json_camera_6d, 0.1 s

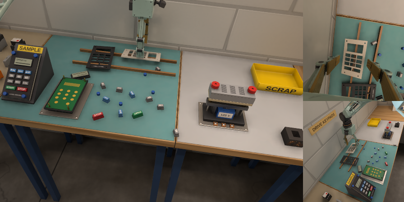R -43 -254 1118, -7 72 69, -11 68 -72, 115. Camera 669, 6 -71 -70
{"arm": {"position": [-0.043, -0.254, 1.118], "rotation": [0.991, 0.130, -0.031, -0.112, 0.685, -0.720], "gripper": 0.115}}

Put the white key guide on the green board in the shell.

{"arm": {"position": [-0.043, -0.254, 1.119], "rotation": [0.992, 0.124, -0.034, -0.111, 0.690, -0.715], "gripper": 0.115}}
